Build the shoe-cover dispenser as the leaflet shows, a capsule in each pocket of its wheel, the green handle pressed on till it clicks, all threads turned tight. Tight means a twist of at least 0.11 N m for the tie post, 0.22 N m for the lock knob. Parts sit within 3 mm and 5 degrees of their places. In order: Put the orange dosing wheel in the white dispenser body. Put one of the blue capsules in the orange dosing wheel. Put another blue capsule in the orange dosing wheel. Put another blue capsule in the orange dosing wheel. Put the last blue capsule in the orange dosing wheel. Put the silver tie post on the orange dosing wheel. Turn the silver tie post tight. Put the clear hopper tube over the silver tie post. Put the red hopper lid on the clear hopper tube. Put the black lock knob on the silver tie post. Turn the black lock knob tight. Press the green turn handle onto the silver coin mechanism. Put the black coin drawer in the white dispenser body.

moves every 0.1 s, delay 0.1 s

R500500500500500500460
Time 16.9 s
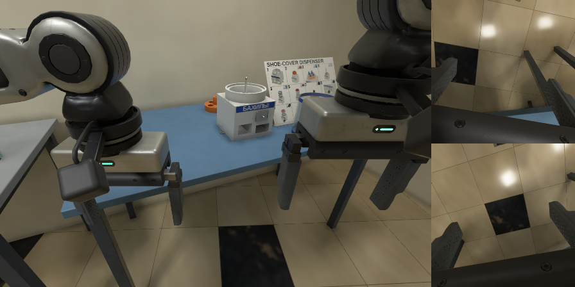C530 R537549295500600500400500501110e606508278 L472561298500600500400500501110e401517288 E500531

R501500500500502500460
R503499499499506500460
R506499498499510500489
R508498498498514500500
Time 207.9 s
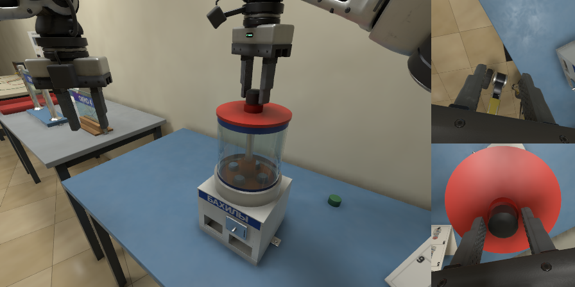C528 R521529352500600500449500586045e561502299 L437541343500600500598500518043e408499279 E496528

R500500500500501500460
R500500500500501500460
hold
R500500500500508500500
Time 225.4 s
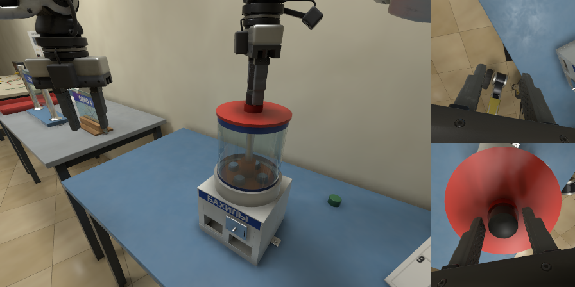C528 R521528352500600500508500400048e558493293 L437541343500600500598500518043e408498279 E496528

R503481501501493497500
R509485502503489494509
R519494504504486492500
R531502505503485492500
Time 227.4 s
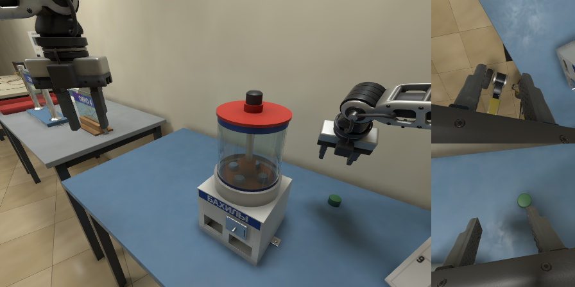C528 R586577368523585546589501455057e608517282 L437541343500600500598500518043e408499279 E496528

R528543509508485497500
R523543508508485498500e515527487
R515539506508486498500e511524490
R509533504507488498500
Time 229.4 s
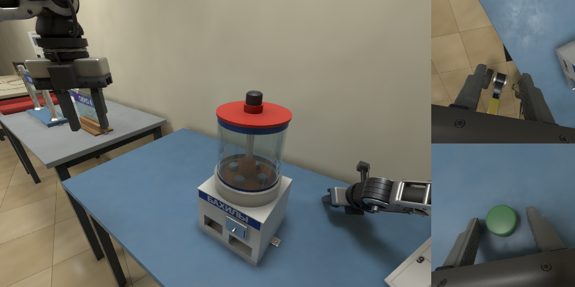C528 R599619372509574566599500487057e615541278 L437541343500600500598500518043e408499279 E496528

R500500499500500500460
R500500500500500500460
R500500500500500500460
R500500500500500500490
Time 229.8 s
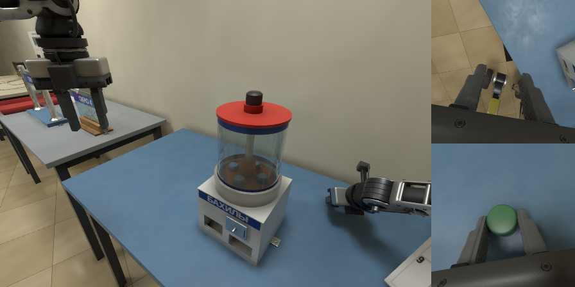C528 R599619372509574566599500487034e615541278 L437541343500600500598500518043e408499279 E496528

R500500500500500500490
R500500500500500500490
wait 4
R500493500499498500500
R499488499498496500500
R498487497495492500500
R496491494491488500500
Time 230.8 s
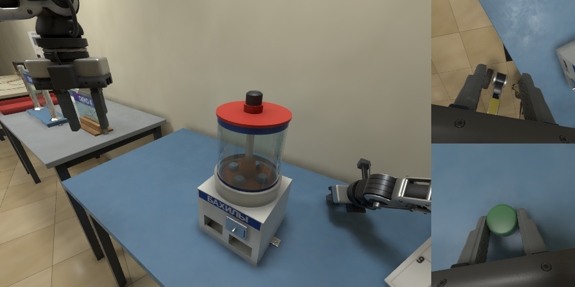C528 R598616372506576565600500491034e616538277 L437541343500600500598500518043e408499279 E496528

R493492492490485500500
R490493488490483500500
R489494484490483499500
R487494481490483498500
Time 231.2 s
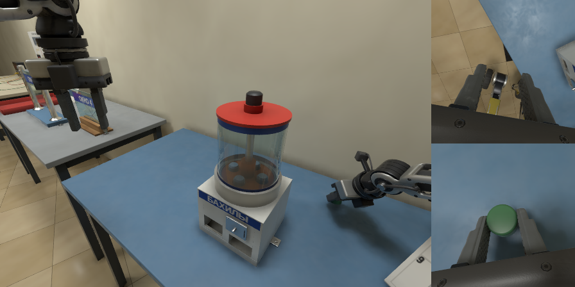C528 R596613369495583555600500510034e617535276 L437541343500600500598500518043e408499279 E496528

R484494478490483498500
R482494475490483497500
R482495472490484496500
R480495469490484496500
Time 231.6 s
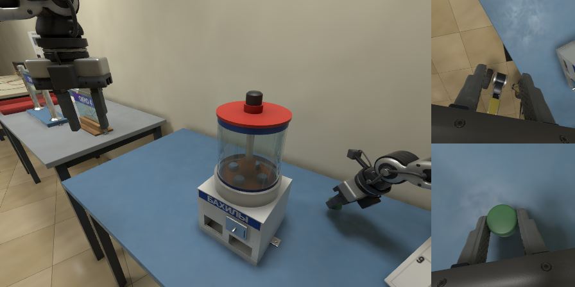C528 R589610359486591540594500534034e618534274 L437541343500600500598500518043e408499279 E496528

R479495467491483496500
R478495466491483495500
R479495466491484495500
R479495466492484494500
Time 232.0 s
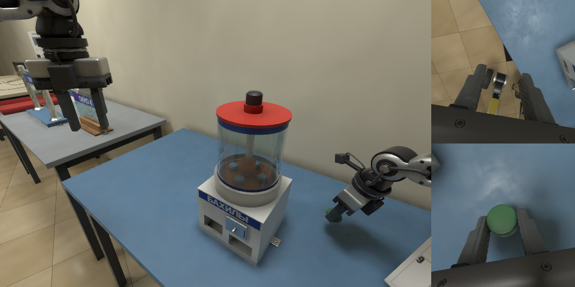C528 R579608344485596522581500558034e619531271 L437541343500600500598500518043e408499279 E496528

R479494467492483494500
R479493468493483493500
R479493468493483493500
R480493468494483493500
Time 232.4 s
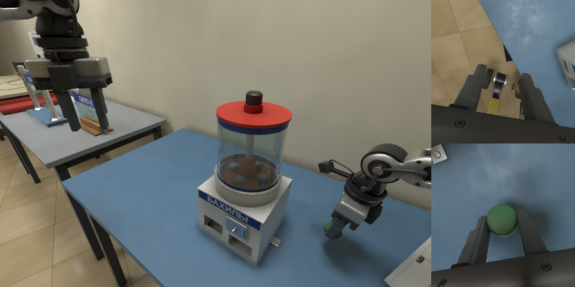C528 R570605330490599508564500576034e619529272 L437541343500600500598500518043e408499279 E496528

R480492470494484492500e493490509
R480491470495484492500e489487512
R480491471495483491500e489488513
R480491472496483491500e487490515
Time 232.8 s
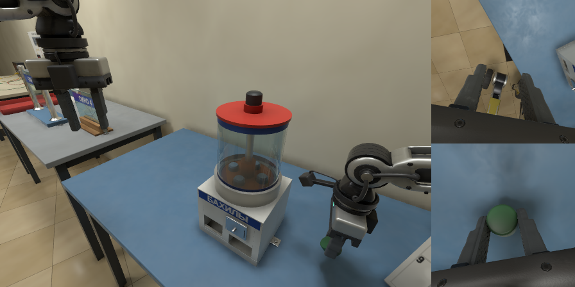C528 R563602318500600500547500588034e616526275 L437541343500600500598500518043e408499279 E496528

R479492476496483491500e481488520
R477493479497484491500
R475494483497484491500
R474495487498483491500
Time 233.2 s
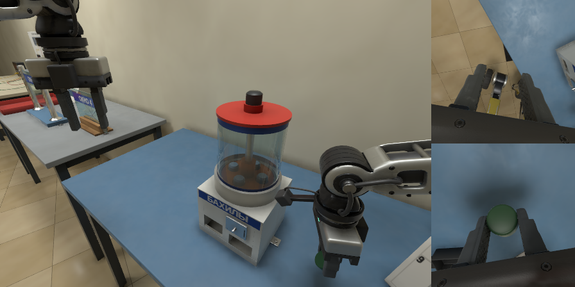C528 R552598307516599497521500598034e606519286 L437541343500600500598500518043e408499279 E496528

R472497491499483491500
R470498494500484491500
R468499498500484490500
R467500502500484490500
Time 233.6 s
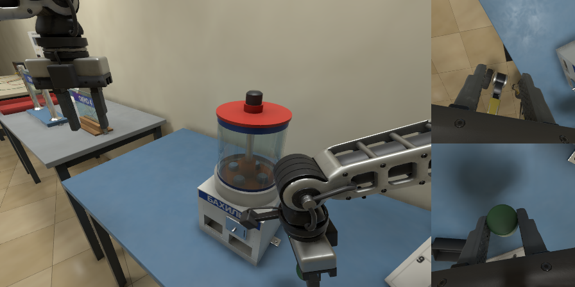C528 R542597304528596500499500600034e593517295 L437541343500600500598500518043e408499279 E496528

R465501506501483491500e445497519
R464502509502483491500e445497514
R464503511503483491500
R466503512504484491500
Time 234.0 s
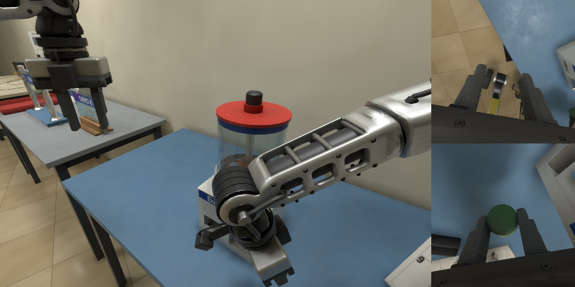C528 R525597306542590511472501596034e564515304 L437541343500600500598500518043e408499279 E496528

R469502512504484491500
R472502513505483491500
R477502513505483492500
R481501512506483492500
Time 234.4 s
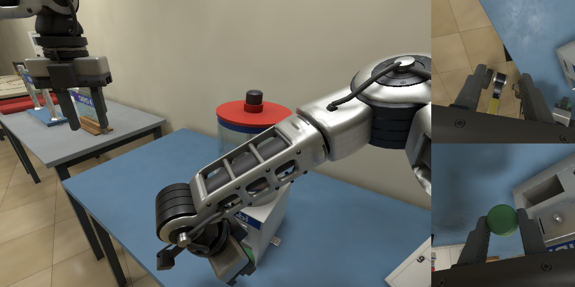C528 R514598311549584526452501588034e549516305 L437541343500600500598500518043e408498279 E496528

R484500512506484493500
R487499512507484493500
R493499511507485493500
R496499509507486494500
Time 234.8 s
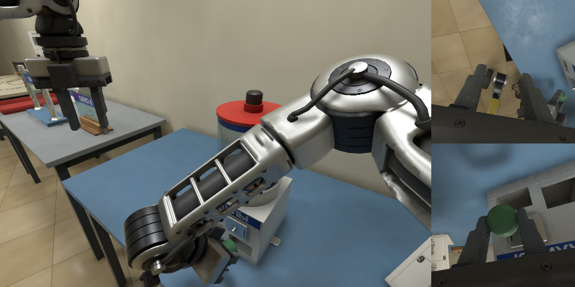C528 R507598316549575544433500574034e538517303 L437541343500600500598500518043e408498279 E496528

R500499508505489496500
R502499508503492497500
R505500509502496499500
R507500509
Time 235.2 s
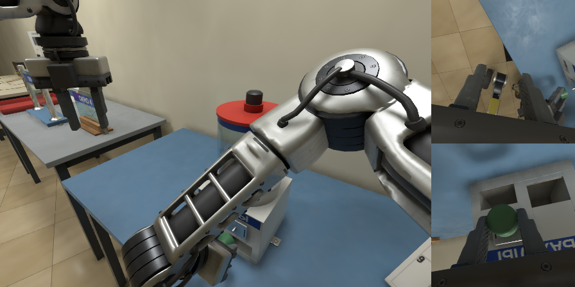C528 R506598320546568558421500562034e536515302 L437541343500600500598500518043e408498279 E496528

R506500506500500500500
hold
hold
hold
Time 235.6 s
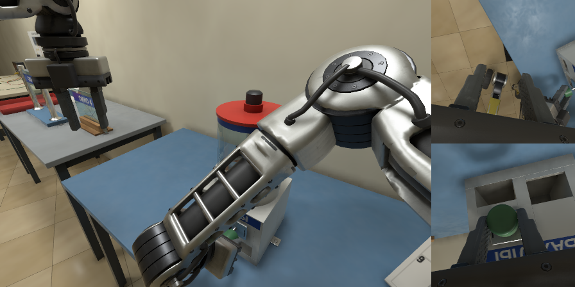C528 R508598323545567559420500561034e538515302 L437541343500600500598500518043e408498279 E496528

R500500501
R501499503500501500500
R502499505
R503499505
R503500505
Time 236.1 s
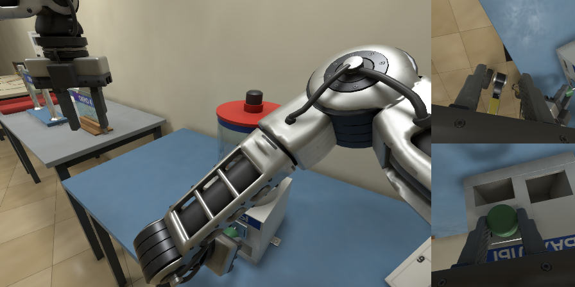C528 R509598324546567559421500561034e538515302 L437541343500600500598500518043e408498279 E496528

R503500505
R503501504
R503501504
R503501503
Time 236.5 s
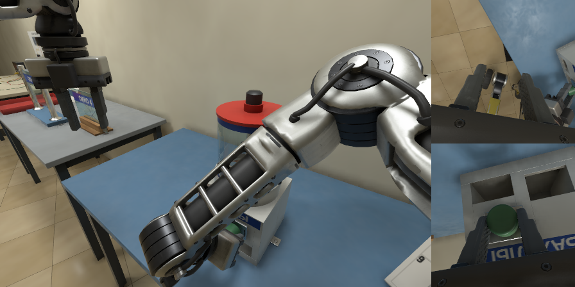C528 R510597326546567559421500561034e540514303 L437541343500600500598500518043e408498279 E496528

hold
hold
R503501504
R505501506
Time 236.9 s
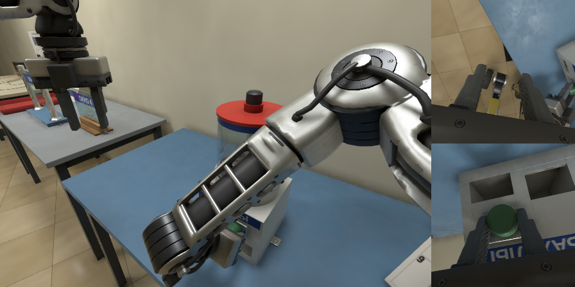C528 R510597326545567559421500561034e540514303 L437541343500600500598500518043e408498279 E496528

R507501508
R508501510
R508501511
R507501509
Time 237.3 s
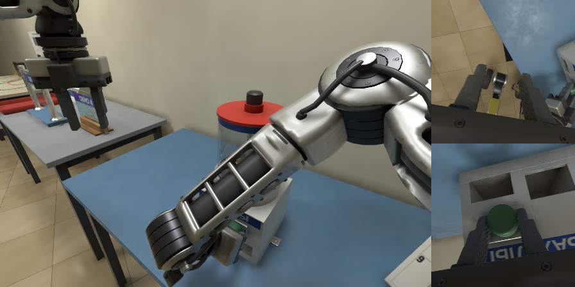C528 R511597327544568558421500561034e542514303 L437540344500600500598500518043e408499279 E496528

R505501507
R503501504
R501501501
R499501499
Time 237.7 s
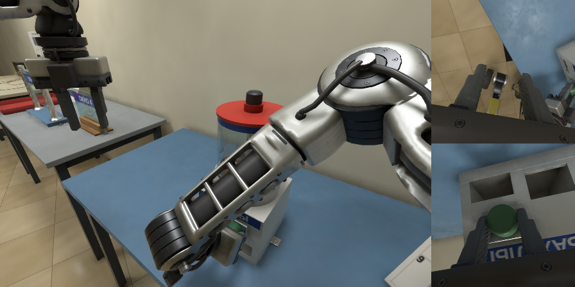C528 R511597326545568558421500561034e541514303 L437541343500600500598500518043e408499279 E496528

R499501498
hold
hold
E491501
E468503
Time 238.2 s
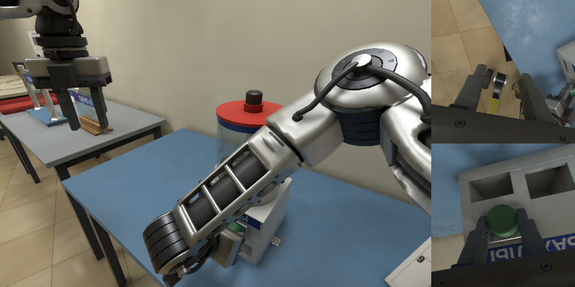C528 R510597326545567559420500561034e540514303 L437541343500600500598500518043e408498278 E496528

E441506
E424508
E430507
hold
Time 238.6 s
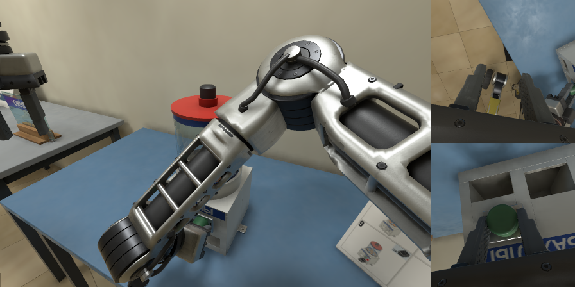C529 R487597326530567568409500541034e522514310 L412540326500600500592500540043e399498256 E483529

hold
hold
hold
hold
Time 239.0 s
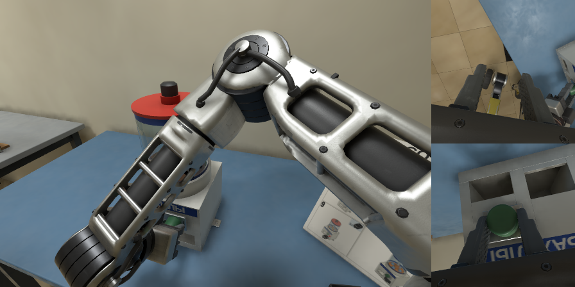C530 R476597324522567571405500530034e512514312 L402540315500600500587500550043e396498244 E476530

hold
hold
R500500500500500500500
hold
hold
hold
R500500500500500500518
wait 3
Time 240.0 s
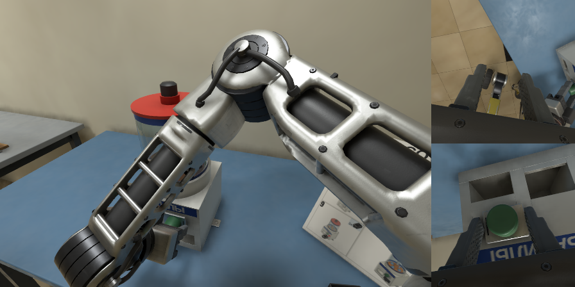C530 R476597324522567571405500530052e512513312 L402540315500600500587500550043e396498244 E476530

R499499498
R497493491
R496488484499501500500
R497485482496506500500
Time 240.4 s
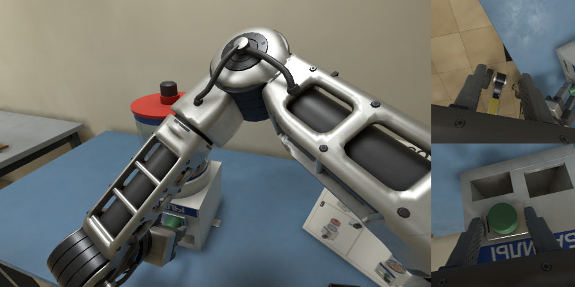C530 R475594321523567570405500531052e511512311 L402540315500600500587500550043e396498244 E476530

R501486485494512501478
R505485488492516502500
R510484490491517502500
R515481493491517502500
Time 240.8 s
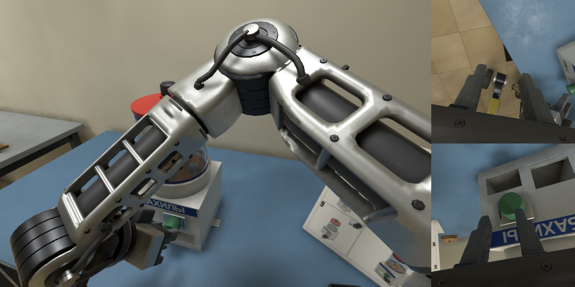C530 R476588315533574559412502547030e513511311 L402540315500600500587500550043e396498244 E476530

R519479495491518503500
R523477497492518503500
R527476499492518503500
R531473502492517503500e538477502
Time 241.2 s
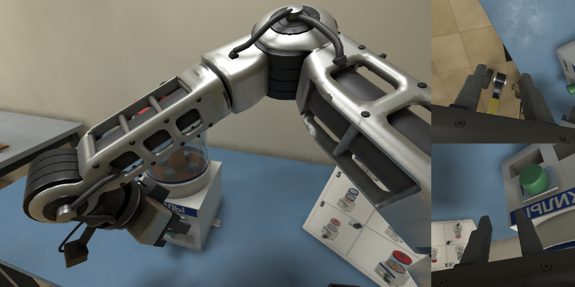C530 R485579313542582539426505568030e522507315 L402540315500600500587500550043e396498244 E476530

R535472504492518503500e543475499
R537470505493518504500
R539471507493518504500
R537473508492517505500
